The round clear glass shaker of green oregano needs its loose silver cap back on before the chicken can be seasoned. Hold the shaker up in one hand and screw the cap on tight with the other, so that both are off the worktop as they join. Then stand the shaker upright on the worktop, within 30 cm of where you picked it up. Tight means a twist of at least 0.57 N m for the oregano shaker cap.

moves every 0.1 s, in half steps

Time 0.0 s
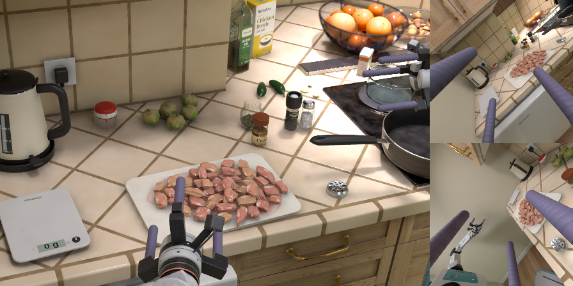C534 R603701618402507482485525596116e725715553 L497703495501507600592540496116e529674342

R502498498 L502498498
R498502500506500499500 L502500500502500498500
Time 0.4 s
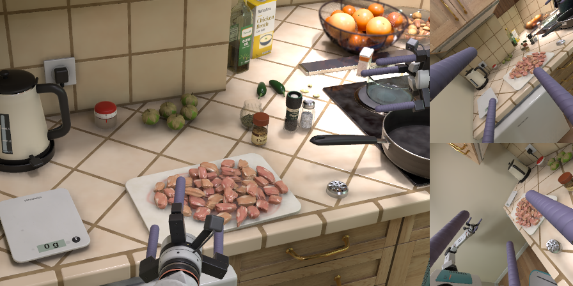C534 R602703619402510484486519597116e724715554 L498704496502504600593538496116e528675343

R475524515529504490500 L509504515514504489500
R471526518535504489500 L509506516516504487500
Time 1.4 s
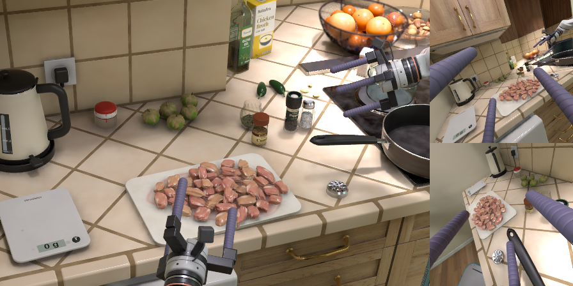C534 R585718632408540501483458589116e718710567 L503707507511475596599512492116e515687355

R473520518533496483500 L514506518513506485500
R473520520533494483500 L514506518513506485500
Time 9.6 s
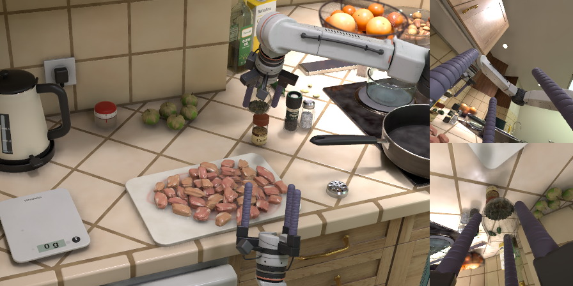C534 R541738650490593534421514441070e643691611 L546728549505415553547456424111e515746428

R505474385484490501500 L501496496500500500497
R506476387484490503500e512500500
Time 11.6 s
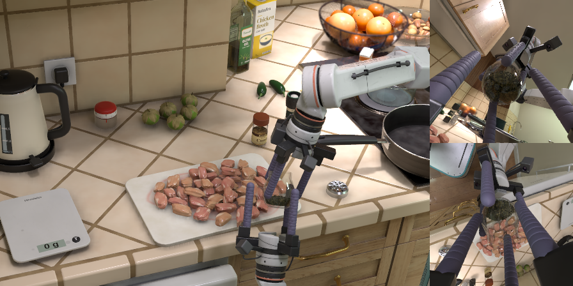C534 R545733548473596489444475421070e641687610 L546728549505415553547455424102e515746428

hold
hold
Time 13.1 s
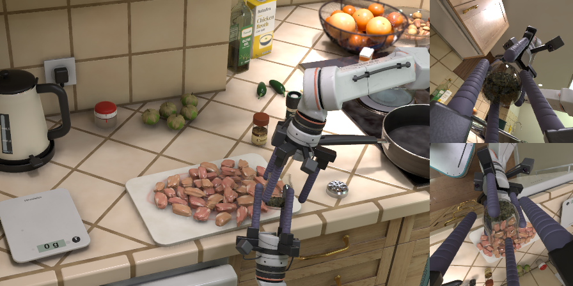C534 R545733547473596489444475421090e641687610 L546728549505415553548456424066e515746428

R501488504
R503470514
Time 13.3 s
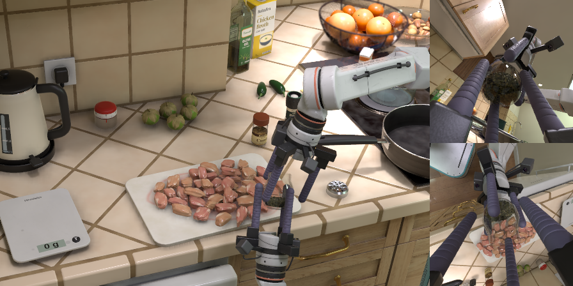C534 R545732548473596489444475421090e641687610 L546728549505415553547456424066e515746428

R506450527
R508432541500498500500
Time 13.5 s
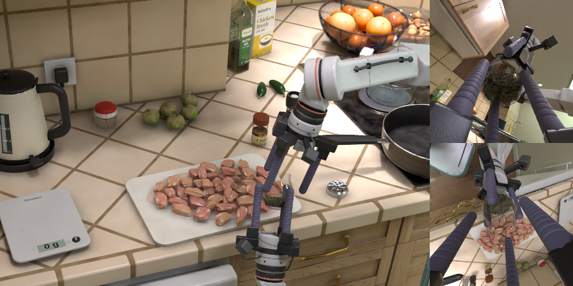C534 R545727551473596489444475421090e643685610 L546728549505415553547456424066e515746428

R519442555504494499500e528500498
R537476564509484496500e543514500
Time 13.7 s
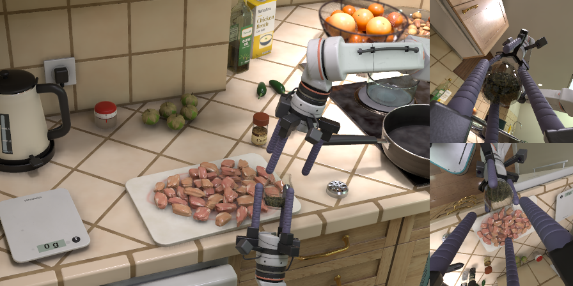C534 R547720557473596490445476420090e647685610 L546728549506415553547456424066e515746428

R551508569513476495500e556522497
R557528568515474495500
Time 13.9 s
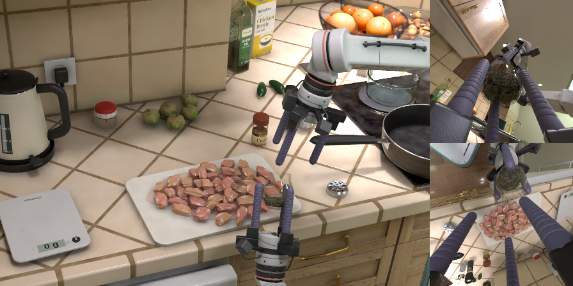C534 R552721566475597492453481414090e654687609 L546728549506415553548456424066e515746428

R562542563517472494500
R561546561517472494500 L501496496
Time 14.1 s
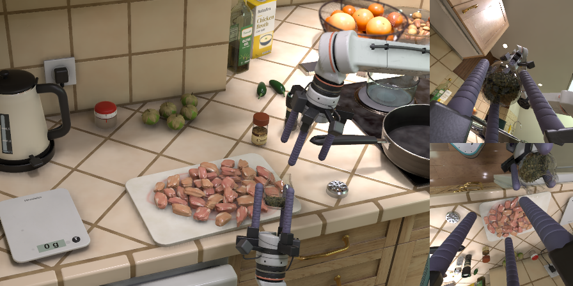C534 R559726573478597495462487408090e662690608 L546728549506415553548456424066e515746428

R561544559517472493500
R562546557515472491500
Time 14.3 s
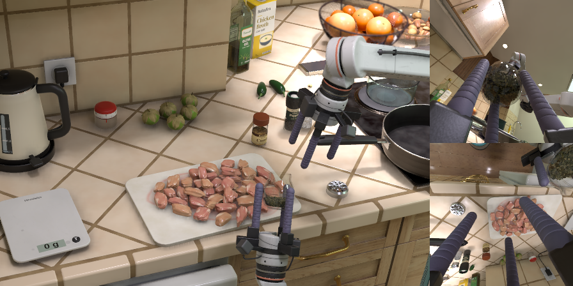C534 R566731580480598499472493404090e670693606 L546728549506415553547456424066e515746428

R562550555515472491500
R562552553515470493500
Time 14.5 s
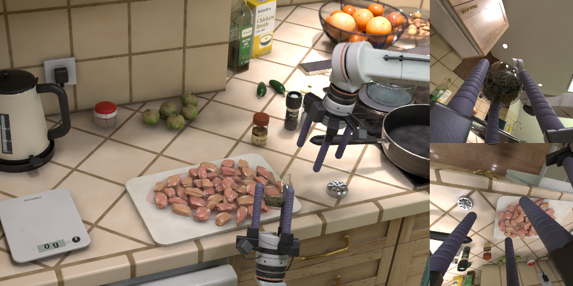C534 R573737587484599502483499401090e678695603 L546728549506415553547456424066e515746428

R561552551515470491500
R561552551514472489500
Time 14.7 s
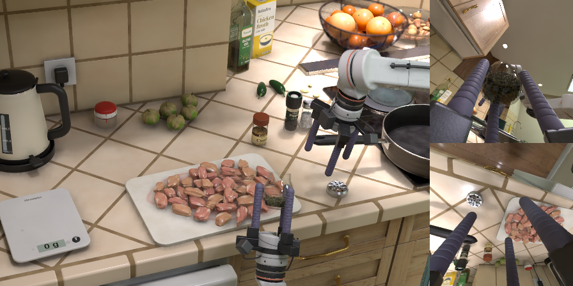C534 R580743593486599505495504400090e685697600 L546728549506415553547456424066e515746428

R558550545515474491500
R553546538513476491500
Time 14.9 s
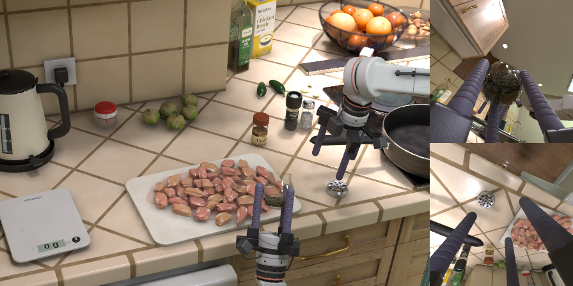C534 R586749598489599509506509401090e691699596 L546728549506415553547456424066e515746428

R540536529509480492500
R526524517505488495500
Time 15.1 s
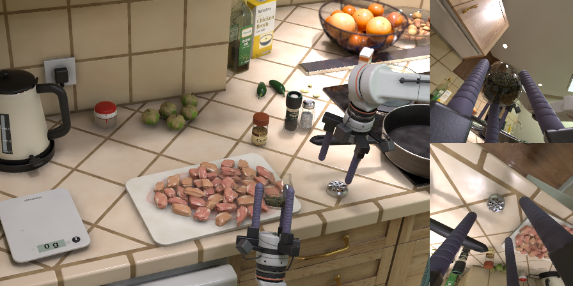C534 R591754602491599511514512402090e694701593 L546728549506415553548456424066e515746428

R514512507504494497500
R507502503
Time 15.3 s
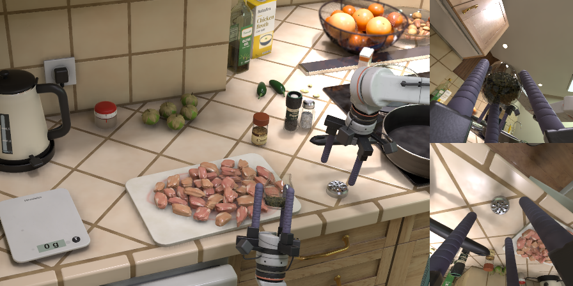C534 R592756603492599512517513402090e696701593 L546728549505415553548456424066e515746428

R504498499
hold
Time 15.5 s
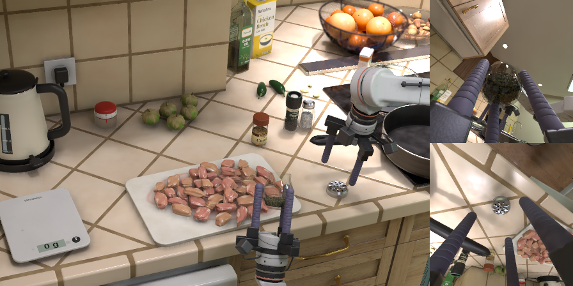C534 R593756603492599512517513402090e696701592 L546728549505415553547456424066e515746428

hold
R501498496500498500500
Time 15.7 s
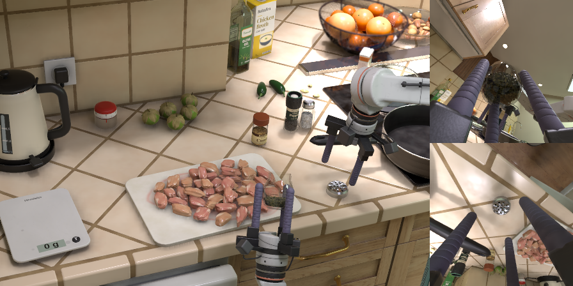C534 R593756604492599512517514402090e696701592 L546728549505415553547456424066e515746428

hold
hold
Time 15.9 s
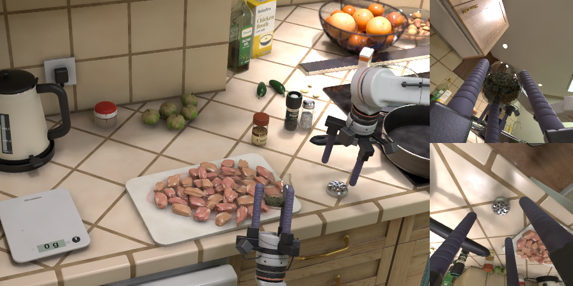C534 R593756603492599512518513403090e696701592 L546728549505415553547456424066e515746428

R498512500495500497494
R495530505491500494488
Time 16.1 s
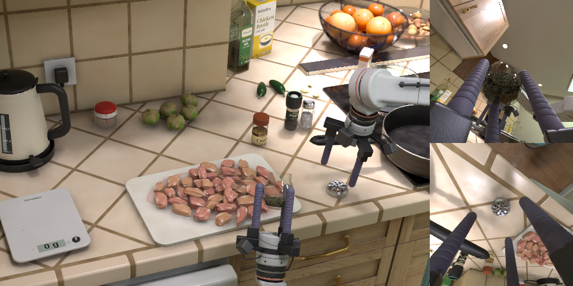C534 R593758604493599510518511402090e695701593 L546728549506415553548456424066e515746428

R493550507486502491500
R493562507486500491486
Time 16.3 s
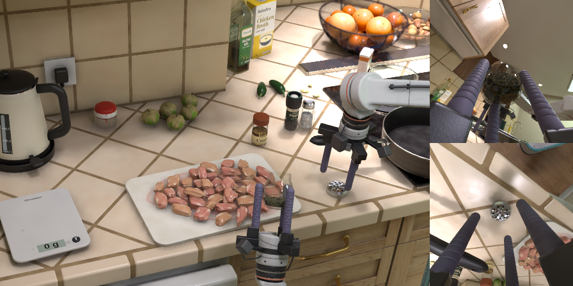C534 R592765605497600504518504402076e692700595 L546728549505415553547456424066e515746428

R497558505491500494500
R500544502495500497500
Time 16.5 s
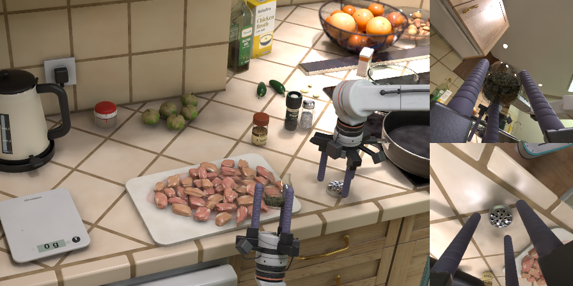C534 R591771606500600500518500402076e690700597 L546728549505415553547456424066e515746428

R502526498
R501514496
